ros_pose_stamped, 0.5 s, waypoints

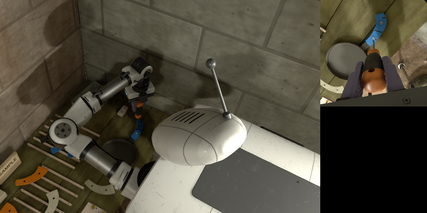R 508 -328 211, 1 0 -100, -57 -82 -1, 30. Base. Camera 83 434 1237, 26 -60 -76, -87 -49 9
pose: {position: {x: 0.5075, y: -0.3280, z: 0.2113}, orientation: {x: -0.954, y: 0.300, z: -0.004, w: 0.004}}
gripper: {position: 0.0302}
base: {forward: 0.0000, left: 0.0000, turn_left: 0.000}

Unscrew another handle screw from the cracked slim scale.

pose: {position: {x: 0.5077, y: -0.3277, z: 0.2071}, orientation: {x: -0.846, y: 0.533, z: -0.004, w: 0.005}}
gripper: {position: 0.0212}
base: {forward: 0.0001, left: 0.0000, turn_left: 0.000}
